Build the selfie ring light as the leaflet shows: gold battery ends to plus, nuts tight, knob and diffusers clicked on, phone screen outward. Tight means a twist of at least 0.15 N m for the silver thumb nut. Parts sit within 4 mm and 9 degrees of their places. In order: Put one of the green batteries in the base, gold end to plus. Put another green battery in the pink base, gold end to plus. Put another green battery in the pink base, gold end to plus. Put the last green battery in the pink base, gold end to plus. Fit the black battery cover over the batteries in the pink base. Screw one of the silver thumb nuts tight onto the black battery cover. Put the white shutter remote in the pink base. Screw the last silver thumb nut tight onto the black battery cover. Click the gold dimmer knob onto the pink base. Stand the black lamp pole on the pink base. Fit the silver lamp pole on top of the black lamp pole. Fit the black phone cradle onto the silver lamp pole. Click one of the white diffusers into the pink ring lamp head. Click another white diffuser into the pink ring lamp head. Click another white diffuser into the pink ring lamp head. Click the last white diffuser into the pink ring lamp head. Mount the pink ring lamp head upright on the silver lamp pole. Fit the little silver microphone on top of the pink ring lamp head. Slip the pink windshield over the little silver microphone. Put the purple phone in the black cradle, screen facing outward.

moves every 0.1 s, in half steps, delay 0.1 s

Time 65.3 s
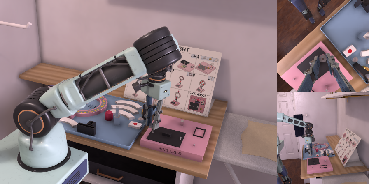C527 R528665512498600500428499569024e517567428

R598502484500472498500e520536490
R584504486500476498500e516530496
R558510491500484498500e512524500
R534516495500490498500
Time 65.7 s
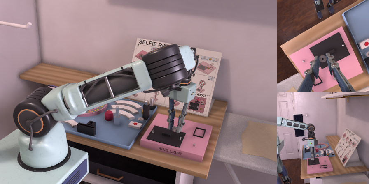C527 R548666508499600500416499554024e521574427

hold
R502504502
R498500502500500498500
R500500500
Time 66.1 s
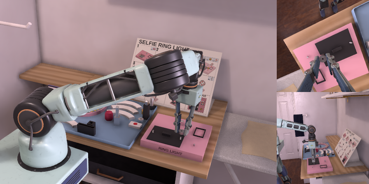C527 R550668508499600500414499551024e521575427

R500502500
R500512500
R500524500
R500524500
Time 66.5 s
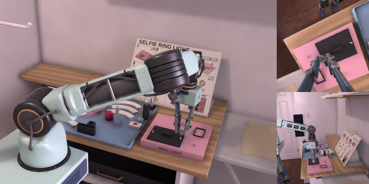C527 R550670508500600500414500551024e522576428

R500516500
R500512500
R500512500
hold
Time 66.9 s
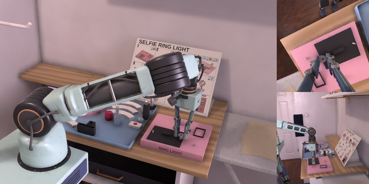C527 R550673508500600500414500552024e522578428

R500502500
hold
hold
R500500500502534498500
R500500500502570498500e494484506
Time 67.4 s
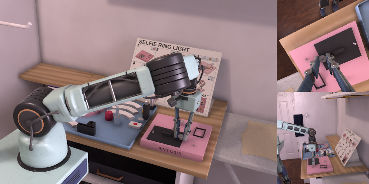C527 R550674508500600501419500559024e522577428

R500500500500594500500
R500500500500606500500
R500500500500614500500e486470520
R500500500500614500500
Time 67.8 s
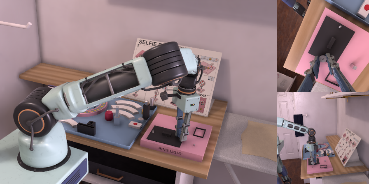C527 R550674508501600500484500599024e520571431

R500500500500614500500e486474522
R500500500500614500500
R500500500500616500500
R500500500500614500500e483472526
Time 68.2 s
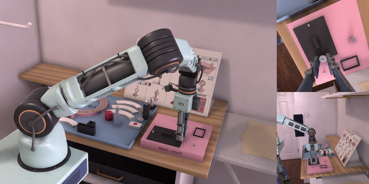C527 R551674508500600500564500577024e516565437

R500500500500616500500
R500500500500616500500
R500500500500614500500e481478526
R500500500500616500500
